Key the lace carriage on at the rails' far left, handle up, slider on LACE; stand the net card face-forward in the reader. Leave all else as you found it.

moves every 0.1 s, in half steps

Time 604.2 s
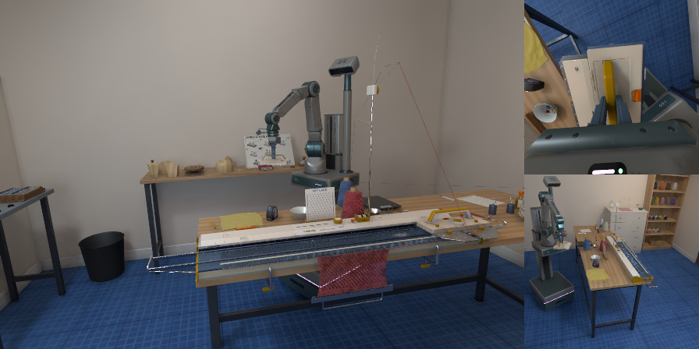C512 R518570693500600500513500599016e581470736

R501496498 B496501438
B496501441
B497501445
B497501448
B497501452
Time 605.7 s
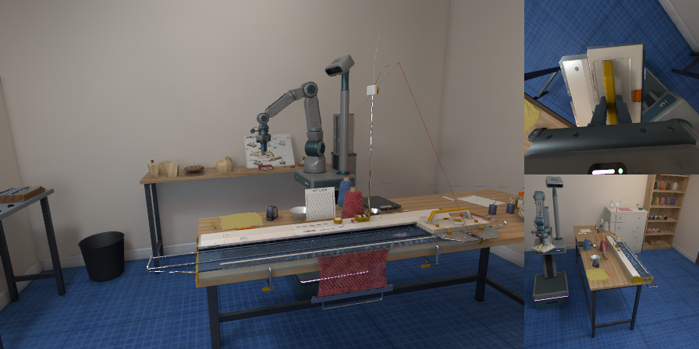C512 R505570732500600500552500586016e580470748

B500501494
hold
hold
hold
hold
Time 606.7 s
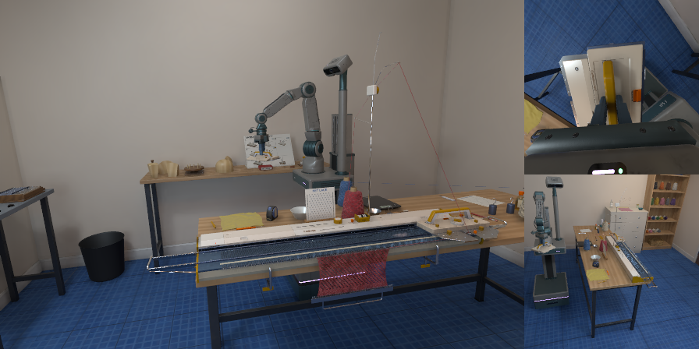C512 R500570731500600500551500586016e577470747

B528500495
B534499493
B539499492
B544499492
B549499494
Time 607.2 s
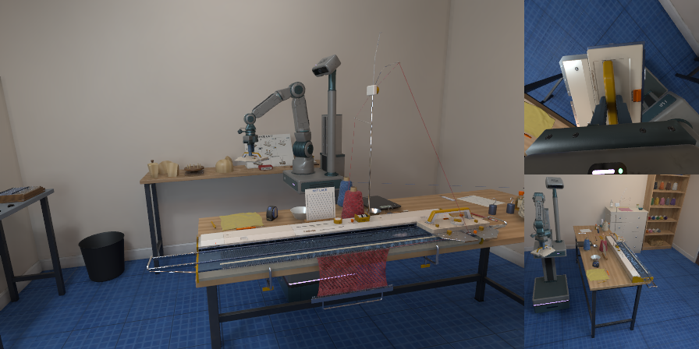C512 R481570727500600500551500586016e560470743

B554499494
B558498495
B562498496
B566498498
B569498500
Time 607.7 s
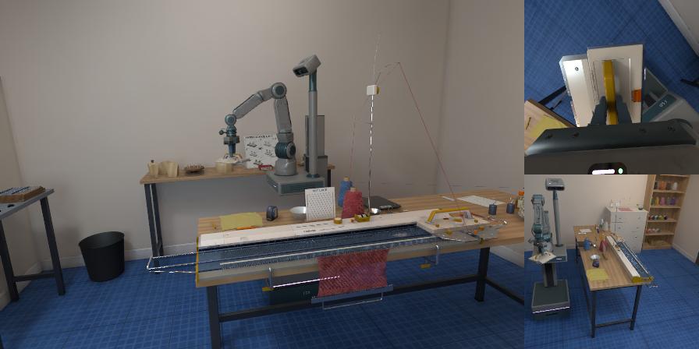C512 R450570722500600500552500585016e530470737

B572499500
B574499502
B576499502
B577499502
B578499502
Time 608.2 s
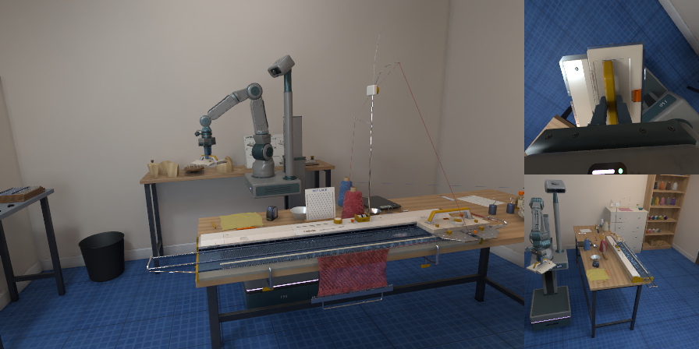C512 R412570714500600500552500585016e492470730

B578499503
B578499502
B577499503
B576500503
B574500503
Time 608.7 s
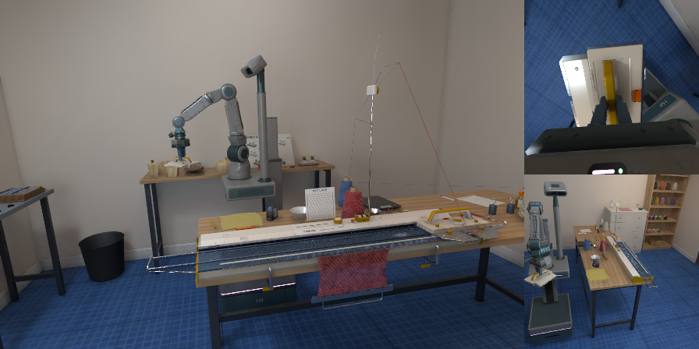C512 R373570706500600500552500585016e453470722

B572500501
B570500500
B567500500
B563500500
B559500500
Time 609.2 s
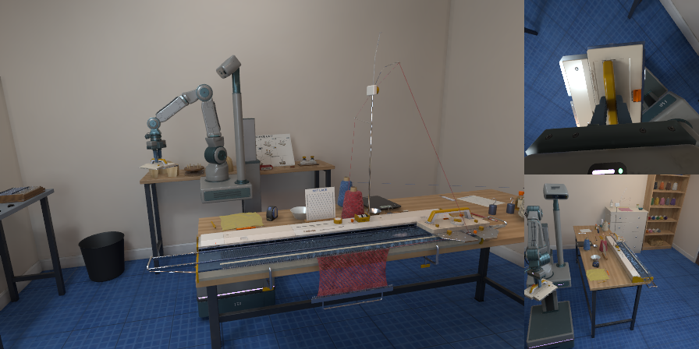C512 R339571699500600500552500585016e418470714

B555500500
B550500500
B545500500
B540500501
B535500501
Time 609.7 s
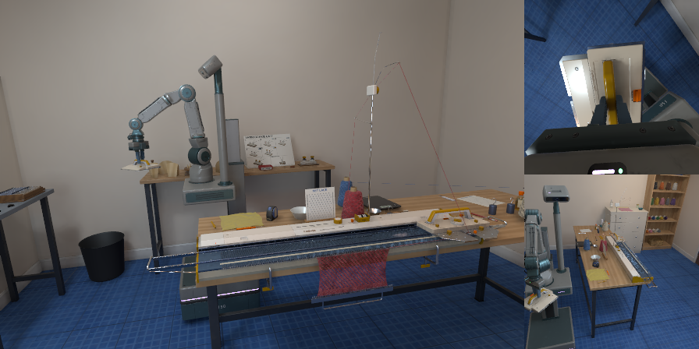C512 R316571694500600500552500585016e393470709

B529500500
B523500500
B517500500
B511500500
B505500499
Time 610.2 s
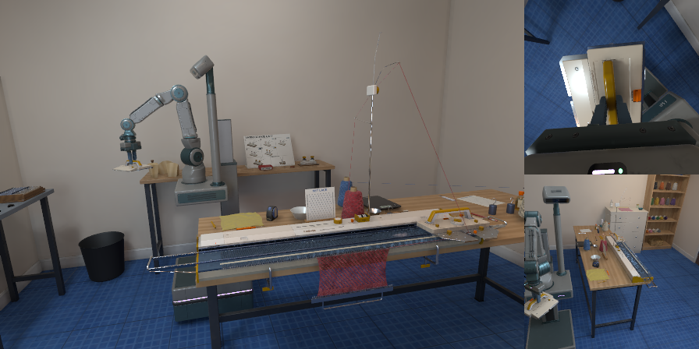C512 R306571691500600500552500586016e382470707

B503500502
B506500507
B511500516
B516500524
B520500533
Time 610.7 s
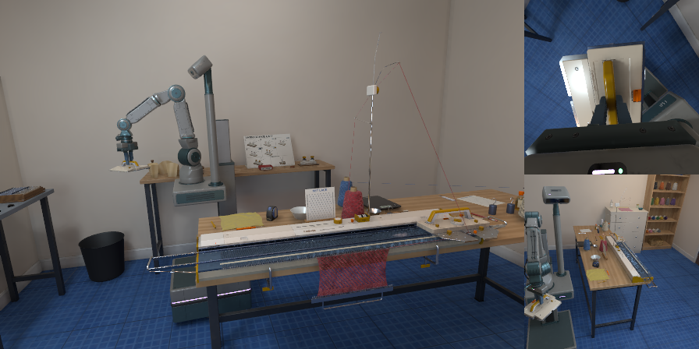C512 R303570686500600500548500588016e379470705

R501494498 B524501540
B529501547
B533501553
B537502558
B541502566
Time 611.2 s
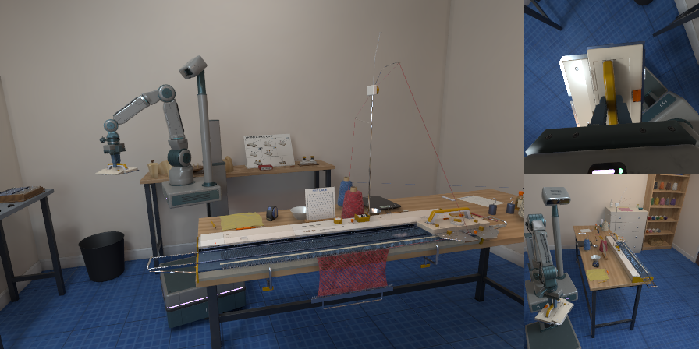C512 R294570666500600500534500594016e366470696

R501494498 B544503570
B547503574
B549504579
B552504582
B554505585
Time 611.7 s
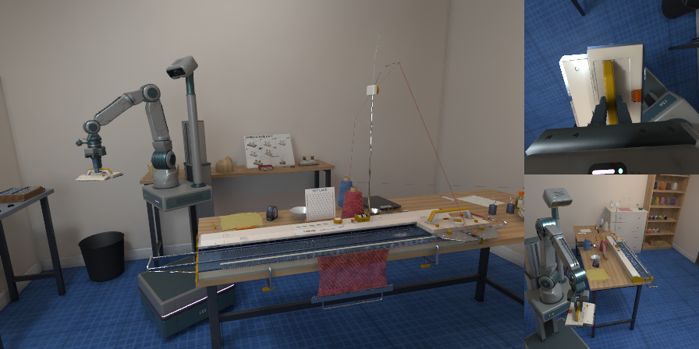C512 R287570626500600500505500600016e348470678

B556505586
B557505588
B557505588
B558506589
B558506589
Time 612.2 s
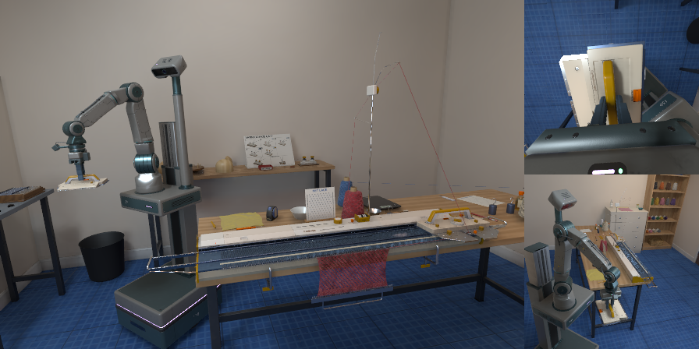C512 R293570582500600500473500596016e334470651

B557506587
B556505584
R502494501 B555505582
B554505580
B552505578
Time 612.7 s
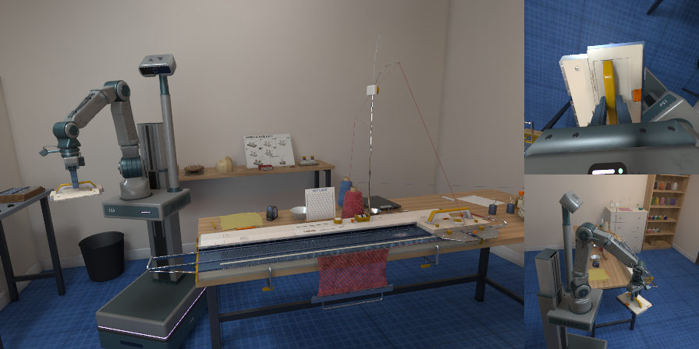C512 R311570543500600500445500583016e330470622

B549504574
B546504569
B543504565
B540503560
B536503553
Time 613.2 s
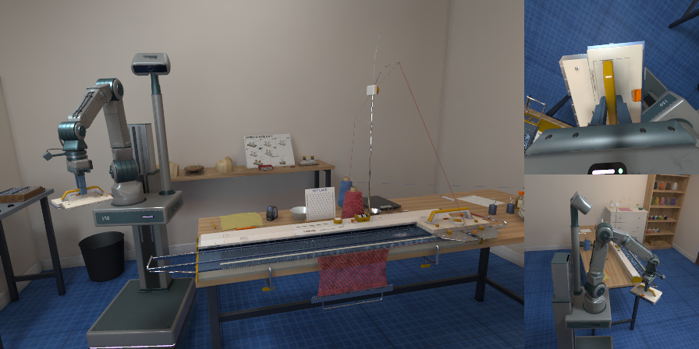C512 R334570518500600500426500567016e333470597

B532503547
R499494502 B528502541
B524502532
B519502525
B515501519
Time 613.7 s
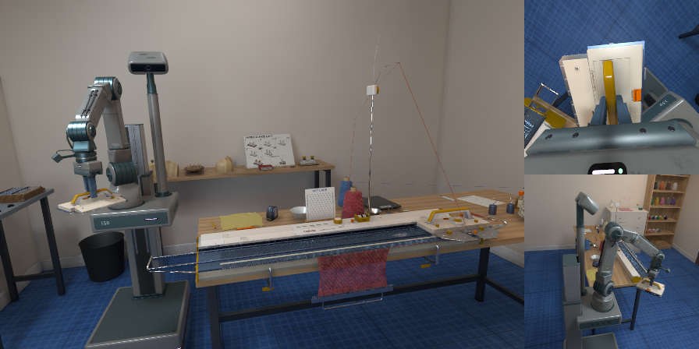C512 R349571506500600500417500556016e338470583

R499494502 B510501512
R497494501 B505501507
B505501503
B513501502
B527501501
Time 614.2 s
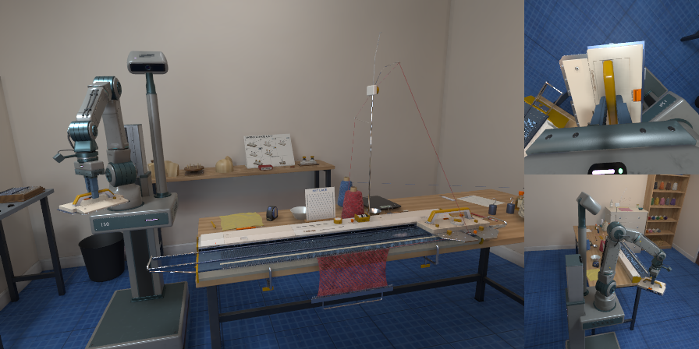C512 R353570502500600500416500554016e339470579

B541501496
B552500491
B559500490
B563499490
B564499490
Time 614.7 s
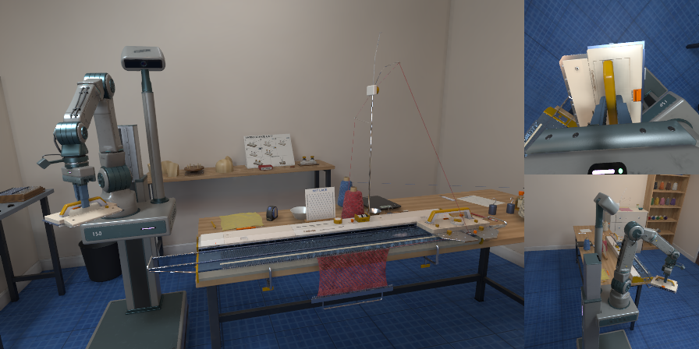C512 R358570477500600500415500553016e344470553

B561498491
B553498493
B542498494
B530498497
B515498498
